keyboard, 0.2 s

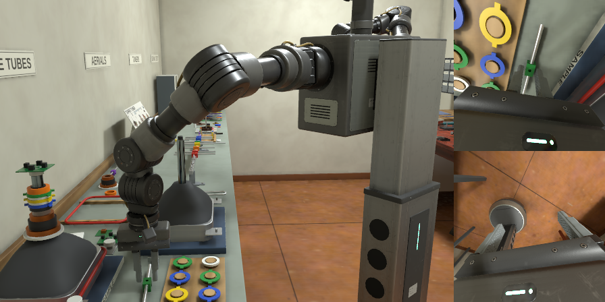R 470 203 1736, 0 100 0, 72 -1 70, 110. L -188 482 827, 0 100 -1, -99 0 -11, 25. Base. Camera 516, 0 23 97, 100 2 0

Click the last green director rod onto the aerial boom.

L> f7
